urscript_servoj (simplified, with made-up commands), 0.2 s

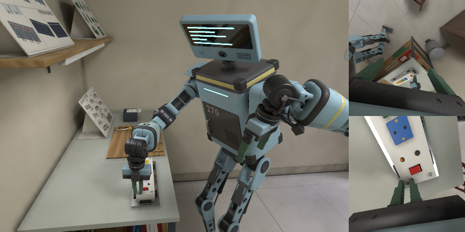R joints 80 -11 -56 42 -138 91 168, 569 36 59, 0 1 -100, -83 56 1, 14. L joints 10 94 34 119 116 -99 -44, 341 401 362, 5 -25 -97, 98 18 0, 110. Torso joints 464. Base. Camera 881 819 715, -49 -79 -35, -85 52 2
right: servoj([1.4006, -0.1983, -0.9731, 0.7280, -2.4020, 1.5949, 2.9264])
right: rq_move(223)
left: servoj([0.1690, 1.6320, 0.5904, 2.0718, 2.0259, -1.7305, -0.7685])
left: rq_move(0)
set_torso([0.464])
set_base([0.000, 0.000, 0.0000])

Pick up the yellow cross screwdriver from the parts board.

right: servoj([1.4116, -0.1846, -0.9678, 0.7724, -2.3919, 1.6329, 2.9368])
set_base([0.000, 0.000, 0.0003])
